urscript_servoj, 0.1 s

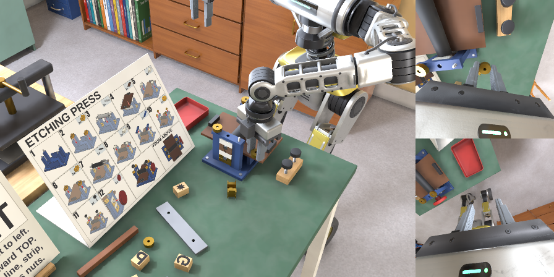R joints 131 49 -102 118 -57 95 -112, 335 -175 1122, 0 1 -100, -1 -100 -1, 48. L joints 110 40 -118 92 -74 75 41, 483 206 960, -1 0 -100, 10 100 0, 25. Torso joints 407. Base. Camera 1111 743 1761, -48 -55 -68, -75 66 0
servoj([2.2915, 0.8563, -1.7874, 2.0607, -0.9989, 1.6509, -1.9572]) # right
rq_move(143) # right
servoj([1.9284, 0.6909, -2.0588, 1.6134, -1.2945, 1.3171, 0.7196]) # left
rq_move(198) # left
set_torso([0.407])
set_base([0.000, 0.000, 0.0000])

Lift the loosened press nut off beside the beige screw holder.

servoj([2.2896, 0.8565, -1.7888, 2.0631, -1.0013, 1.6486, -1.9562]) # right
servoj([1.8670, 0.7285, -2.0741, 1.6161, -1.3503, 1.2615, 0.2093]) # left
rq_move(255) # left
set_torso([0.408])
set_base([0.000, 0.000, -0.0003])
